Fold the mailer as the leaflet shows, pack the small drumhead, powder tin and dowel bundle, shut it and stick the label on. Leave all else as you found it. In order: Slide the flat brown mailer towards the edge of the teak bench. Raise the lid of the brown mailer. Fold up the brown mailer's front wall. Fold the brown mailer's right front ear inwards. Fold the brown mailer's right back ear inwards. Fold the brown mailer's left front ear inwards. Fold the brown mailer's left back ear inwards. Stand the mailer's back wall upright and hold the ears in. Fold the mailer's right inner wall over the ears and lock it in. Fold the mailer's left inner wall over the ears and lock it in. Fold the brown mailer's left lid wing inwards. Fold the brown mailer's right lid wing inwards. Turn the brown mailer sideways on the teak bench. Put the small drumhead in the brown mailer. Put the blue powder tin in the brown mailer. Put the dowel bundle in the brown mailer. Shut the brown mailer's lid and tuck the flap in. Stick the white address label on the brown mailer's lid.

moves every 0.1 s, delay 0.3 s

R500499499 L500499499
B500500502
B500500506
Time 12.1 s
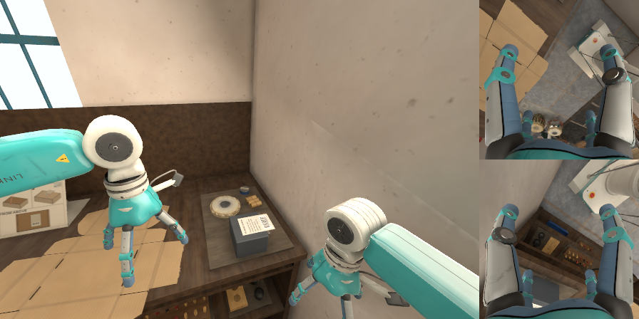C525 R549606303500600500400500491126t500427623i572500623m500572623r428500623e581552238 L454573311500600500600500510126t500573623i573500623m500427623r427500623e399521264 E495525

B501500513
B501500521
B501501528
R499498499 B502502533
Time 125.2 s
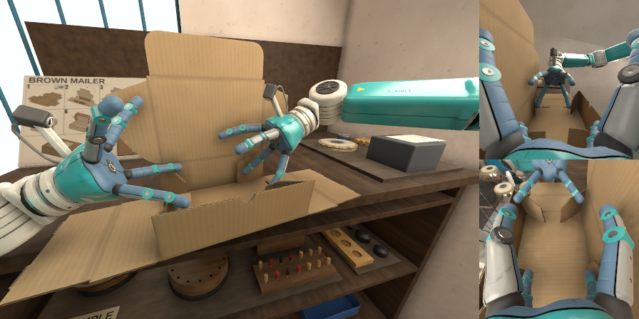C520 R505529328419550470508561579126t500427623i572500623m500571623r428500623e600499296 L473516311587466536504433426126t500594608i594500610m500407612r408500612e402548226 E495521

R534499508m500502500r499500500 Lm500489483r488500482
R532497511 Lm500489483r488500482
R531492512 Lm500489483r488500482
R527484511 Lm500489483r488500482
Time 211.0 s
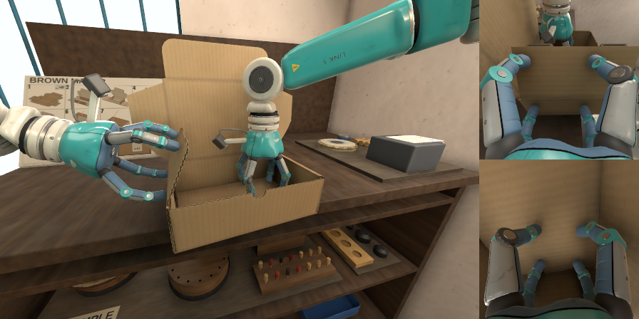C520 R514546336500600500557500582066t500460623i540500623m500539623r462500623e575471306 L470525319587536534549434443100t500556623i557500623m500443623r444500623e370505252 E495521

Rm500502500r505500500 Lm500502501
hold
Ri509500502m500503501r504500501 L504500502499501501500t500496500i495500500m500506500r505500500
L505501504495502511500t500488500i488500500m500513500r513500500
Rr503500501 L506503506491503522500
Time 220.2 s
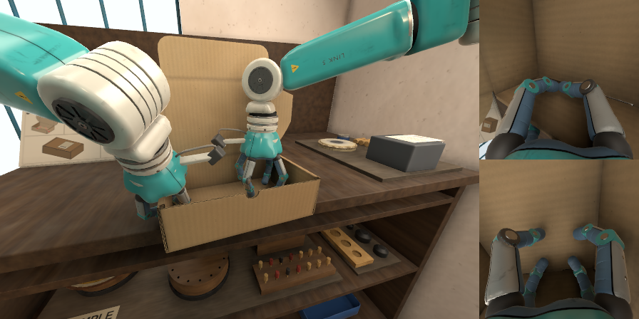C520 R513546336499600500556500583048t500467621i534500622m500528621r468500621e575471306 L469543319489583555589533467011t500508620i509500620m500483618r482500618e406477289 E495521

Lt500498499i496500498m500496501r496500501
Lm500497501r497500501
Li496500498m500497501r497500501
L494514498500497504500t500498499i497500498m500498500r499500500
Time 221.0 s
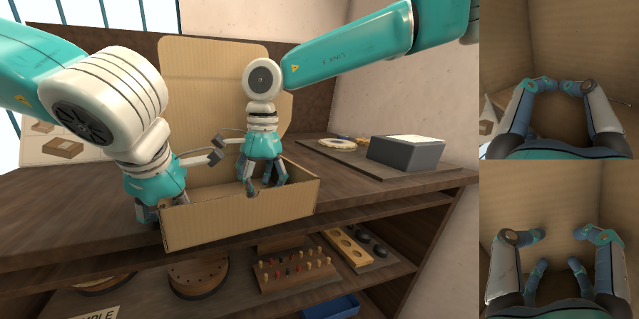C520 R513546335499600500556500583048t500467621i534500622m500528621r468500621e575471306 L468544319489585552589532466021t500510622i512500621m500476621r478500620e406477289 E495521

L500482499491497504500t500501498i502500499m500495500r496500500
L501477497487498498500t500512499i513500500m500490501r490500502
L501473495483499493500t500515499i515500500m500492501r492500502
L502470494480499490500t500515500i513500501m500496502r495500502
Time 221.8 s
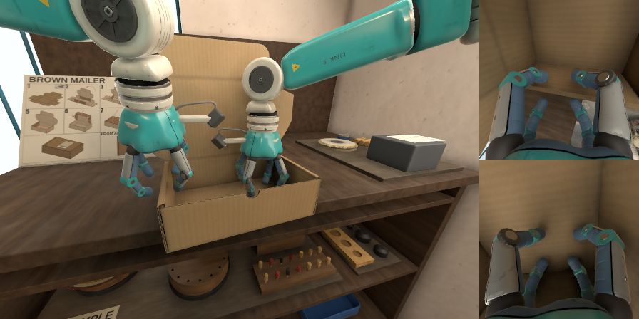C520 R513546335499600500556500583048t500467621i534500622m500528621r468500621e575471306 L469527315493598518590514459052t500532622i530500622m500467622r468500623e403467288 E495521

L478487497500498483500m500502500
L493495499
hold
hold
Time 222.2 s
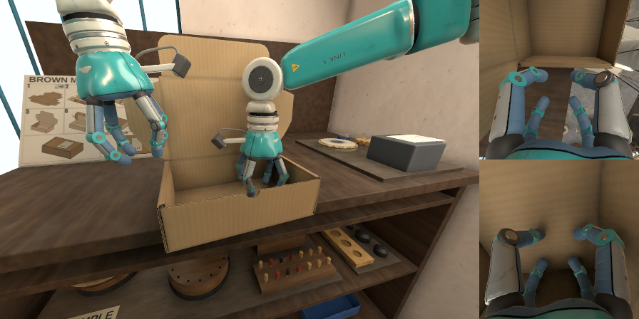C520 R513546335499600500556500583048t500467621i534500622m500528621r467500621e576471306 L462517314517598508591487460046t500529623i530500623m500470623r471500623e391466281 E495521

hold
hold
L501501501
L501501501499500500500
hold
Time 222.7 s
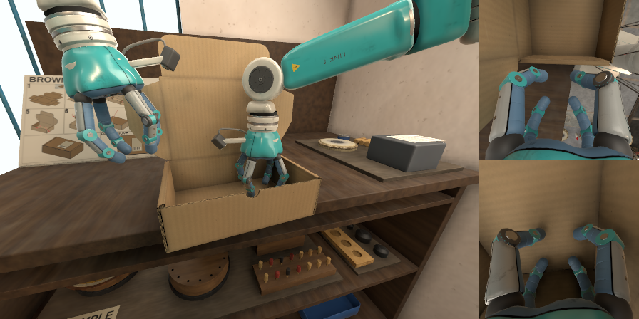C520 R513546335499600500556500583048t500467621i534500622m500528621r467500621e575471306 L461516313519598508590486460045t500529623i529500623m500471623r471500623e387466278 E495521

L501500501
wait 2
L483492500505498489500t500492500i492500500m500508500r509500500
L465485500509496478500t500488500i489500500m500512500r512500500
L457482507511494474500t500488500i488500500m500512500r513500500e445504440
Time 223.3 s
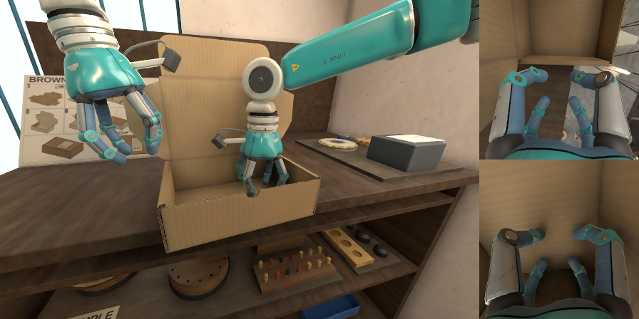C520 R513546335499600500556500583048t500467622i534500622m500528621r467500621e575471306 L462517314519598508590485460045t500529623i529500623m500471623r471500623e387467279 E495521

L463483518511493476500t500494500i493500500m500507500r504500500e461502448
L469484531510492479500t500491496i486500494m500513494r514500493
L473487541508491482500t500497500i497500500m500503500r504500500
L483492549505494489500t500493497i490500495m500511495r511500495
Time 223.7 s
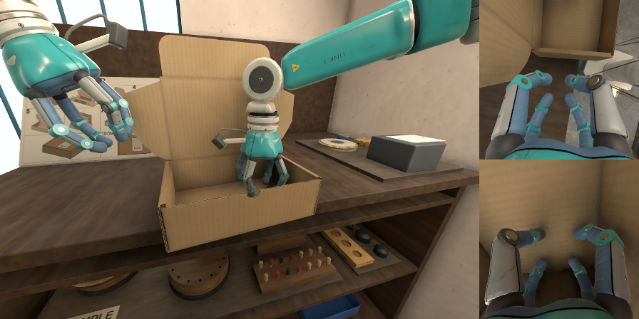C520 R513546335499600500556500583049t500467622i534500622m500529622r467500621e575471306 L448511316546586523586465462022t500517623i519500623m500481623r482500624e367468257 E495521

L496498550t500484490i478500485m500523485r523500485
L516500537t500499499i498500499m500503499r503500499
L530500517t500499500i498500500m500503499r503500499
L529499494500499500500t500506503i507500504m500495503r494500503
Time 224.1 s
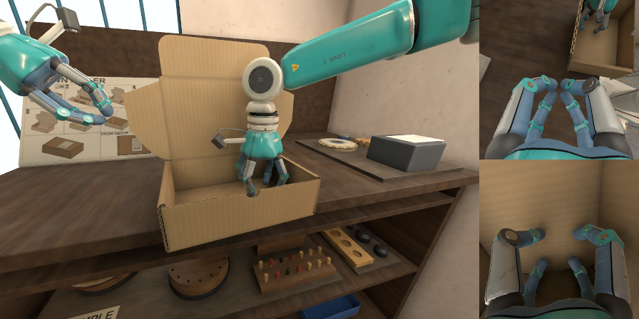C520 R513546335499600500556500583049t500467622i534500622m500529622r467500621e575471306 L439506334560572536580451466005t500510621i509500620m500491620r492500620e367473258 E495521

L521499476501497500500t500502501i503500502m500499501r498500501
L516498468501492499500t500498500i498500500m500503499r503500499
L516499468501488498500t500491495i487500492m500514492r513500492
L522500473502483498500t500488493i483500489m500517489r517500489e496499495
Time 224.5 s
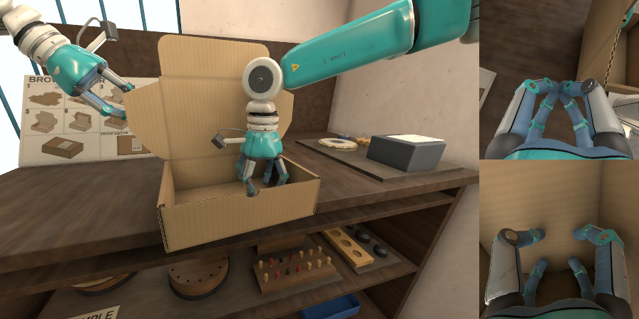C520 R513546335499600500556500583049t500467622i534500622m500529622r467500621e575471306 L449506337559572537580451467007t500511621i510500620m500491621r491500620e370473262 E495521

L528500478503479497500t500506503i506500503m500494503r494500503e506507508
L533499488504477496500t500509505r493500504e518516523
L536497499505475496500t500509504
L535496512505475497500t500508504i503500502
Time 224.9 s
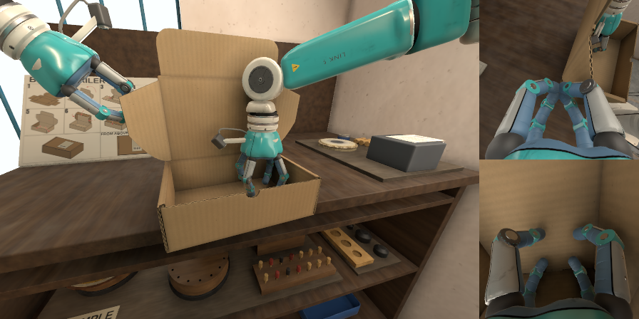C520 R513546335499600500556500583049t500467622i534500622m500529622r467500621e575471306 L456506325552569550584449482000t500507619i507500619m500494620r494500619e369472261 E495521

L532496522505475497500e547512542
L525498530505477498500t500508503e545506535
L517500534505479499500
L509504536503485500500
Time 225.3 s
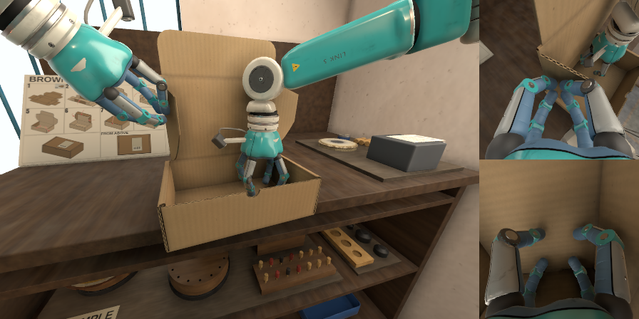C520 R513546335499600500557500583049t500467622i534500622m500529622r467500621e576471306 L468505325538563568583445505010t500511622i513500623m500488623r488500623e379479272 E495521

L503506537502492500500t500499499
L499505526t500496498
L499502510t500495498
L497498482498506501500i504500502
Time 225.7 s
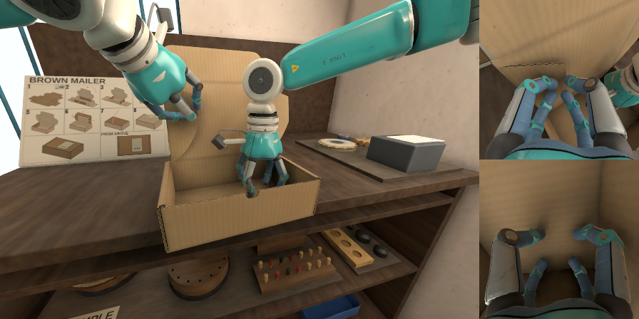C520 R513546335499600500557500582049t500467622i534500622m500529622r467500621e575471306 L475505340516558580577442526018t500519625i511500622m500487623r487500623e397482285 E495521

L492494456497513501500t500498500i505500502m500499501
L478496449495521502500i505500502
L464499455494527503500i504500502
L455502472494527503500i501500500
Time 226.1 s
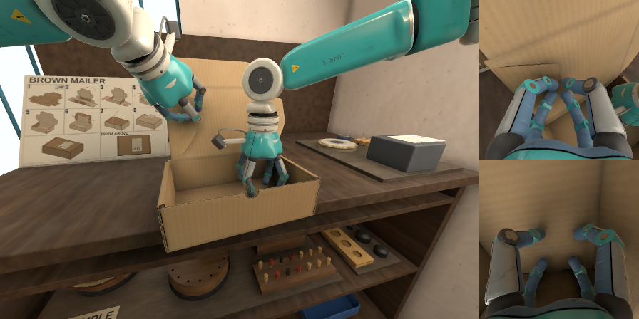C520 R513546335499600500557500582049t500467622i534500622m500529622r467500621e575471306 L474506339520558579579443523013t500514623i511500622m500487623r487500623e391481281 E495521

L452502490494525503500i499500499
L459500502495520502500i498500499
L478498503498511500500
L494499502
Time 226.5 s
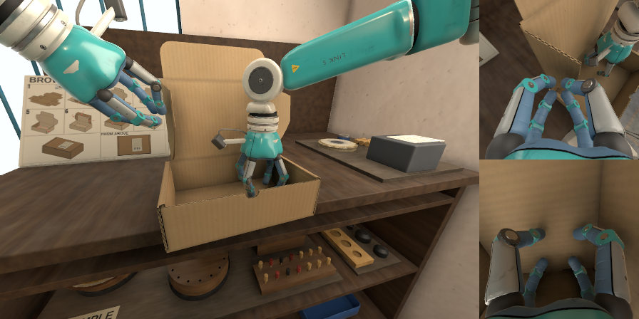C520 R513546335499600500557500582049t500467622i534500622m500529622r467500621e575471306 L459506323543565563585447497013t500513623i515500624m500486624r487500623e368473259 E495521

hold
hold
hold
R506486496500499499500t500506501i498500501m500496500r504500501 L510501483499509502500t500507500i507500500m500493500r492500500
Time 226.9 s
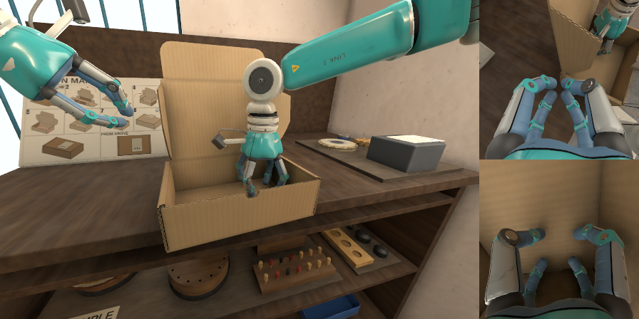C520 R513546335499600500557500582049t500467622i534500622m500529622r467500621e575471306 L451505323551567555584447487013t500513623i514500623m500486624r487500623e365470253 E495521

R506460492500496499500t500517496i482500495m500481494r519500495 L518503465498518503500t500516500i515500500m500485500r484500500
R500438488501492501500t500529489i465500484m500464482r536500484 L521502456498521502500t500523500i523500500m500478500r477500500
R503436483500491502500t500531482i459500473m500460471r541500473 L520498459498520502500t500523499i524500500m500476499r476500500
R513456488498496507500t500493505i508500506m500509507r492500506 L515488481499513504500t500515499m500483499
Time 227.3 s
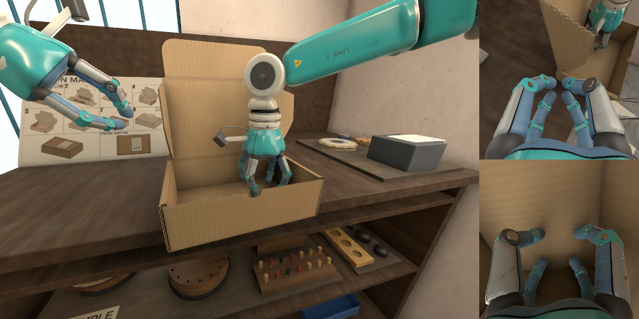C521 R514539333500600500555500584038t500473622i530500622m500525621r472500621e577466305 L455506316555569547583449477026t500520623i519500623m500481624r481500623e364469252 E495521

R513482496498500507500t500492510i510500511m500513512r491500511 L508488498t500507500
R506497500t500495508i505500509m500511510r495500509 Lm500496500
Rt500499503i502500504m500502504r498500504
Rt500502501i497500501m500498501r503500501
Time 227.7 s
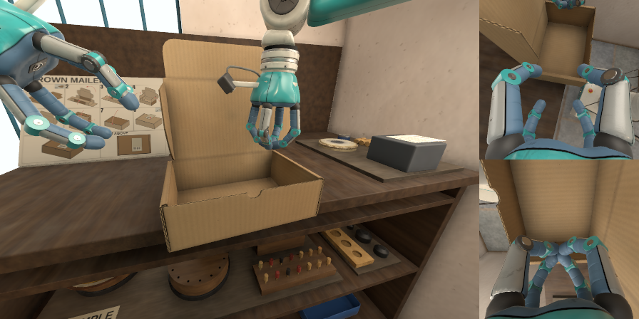C520 R517521329493600499549504587014t500484620i516500620m500512620r485500620e587457303 L461504306560572535579452462070t500542623i541500623m500459623r459500623e365467254 E495521

Rt500509496i488500494m500487494r512500494
R506496499499501503500t500502499i498500499m500498499r502500499 L501494501500500501500
R521488498497503511500t500509496i486500493m500486493r514500493 L503478507499501504500
R539481497495505520500t500497502i503500502m500503502r497500502 L509462514498501507500
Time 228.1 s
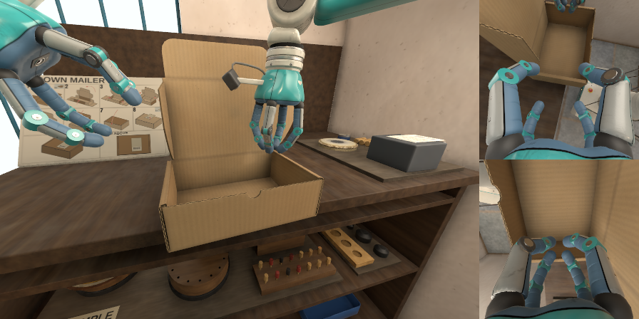C520 R517521329493600499548505587011t500487622i513500622m500512622r488500622e587457303 L461504306560572535579452463072t500543623i543500623m500457623r457500623e365468254 E495521

R551478499494507526500t500504498i493500497m500493497r507500497 L516452522498502511500
R551480507494507526500t500496502i505500503m500506503r494500503 L521454528496502515500
R541487528496501516500 L531468531492502521500
R529493547498497507500 L539491527490503525500
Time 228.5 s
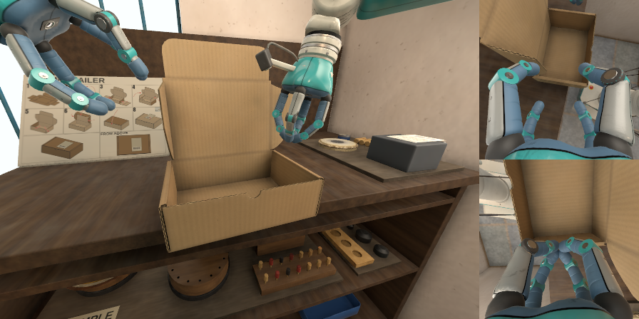C520 R531514329467594494551523583004t500490621i509500621m500508621r492500621e610460295 L464490312553578532583459462072t500543623i543500623m500457623r457500623e372461263 E495521

R517494553499502506500 L537521515489503524500
R509492550499511509500 L531544503490502520500
R503488545500520512500e490505507 L525554494491503516500
R495488544500523513500e488504508 L521556491492503514500
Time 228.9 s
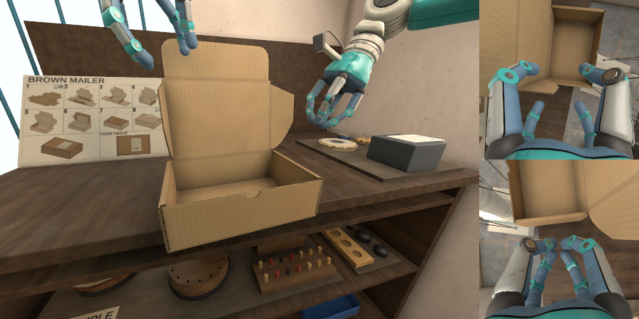C520 R544510343452587491547535581012t500487623i512500623m500513623r487500623e616464291 L476484322530593519590479463072t500543623i543500623m500457623r457500623e393452280 E495521

R484492544500516509500 L517554490493502512500
R476497542 L515552490494502509500
R481499526 L508556496496502505500
R492498509 L503558504
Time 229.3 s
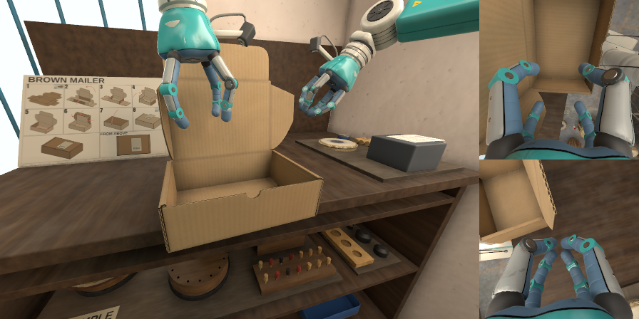C520 R542506366436577506561545565013t500487623i513500623m500513623r487500623e606468297 L487511320505600504592497461072t500543623i543500623m500457623r457500623e418459291 E495521

R501498500501501500500 L501552505
L501543502
L500530501
L501520500
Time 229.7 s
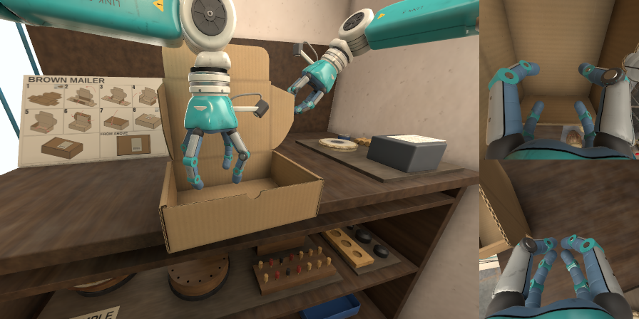C520 R537506373436577506561546565013t500487623i513500623m500513623r487500623e596469302 L489535320500600500591500459072t500543623i543500623m500457623r457500623e424472293 E495521

L500515499
L500514499
L499511498
R500500501
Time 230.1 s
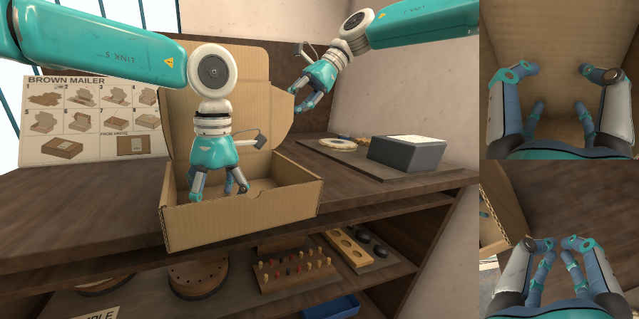C520 R537506373436577507561545565013t500487623i513500623m500513623r487500623e596469301 L490546321500600500591500459072t500543623i542500623m500457623r457500623e425478293 E495521

L499511499i501500501r500500501
hold
Lm500500501
hold
